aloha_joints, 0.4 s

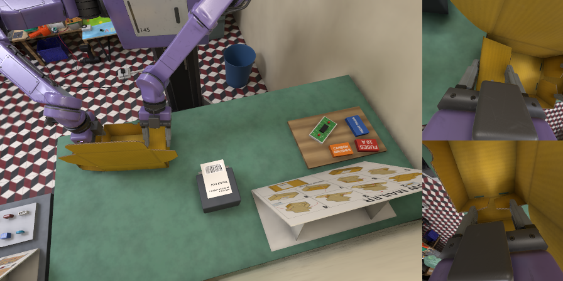R joints 114 50 58 105 -53 -88 -18, 498 -229 85, 1 0 -100, 100 4 1, 73. L joints 129 0 46 106 -84 -46 120, 503 -32 80, 50 -10 -86, -2 -99 11, 60. Torso joints 697. Camera 873 140 779, -46 1 -89, 6 100 -2
[2.250, 0.001, 0.802, 1.858, -1.465, -0.807, 2.101, 0.64, 1.988, 0.879, 1.012, 1.832, -0.924, -1.528, -0.311, 0.78, 0.697]

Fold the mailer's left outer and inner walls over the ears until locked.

[2.236, -0.121, 0.725, 1.854, -1.589, -0.849, 2.267, 0.34, 1.970, 0.873, 1.009, 1.821, -0.933, -1.515, -0.322, 0.79, 0.696]
